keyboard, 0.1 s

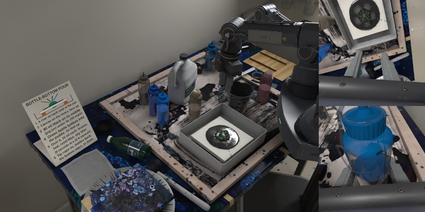R 291 994 1607, -69 40 -60, -66 0 75, 57. L 241 701 949, 0 100 0, 33 0 -94, 35. Base. Camera 1854, 0 64 76, 100 0 0

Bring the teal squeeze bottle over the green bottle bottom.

R> r8 x5
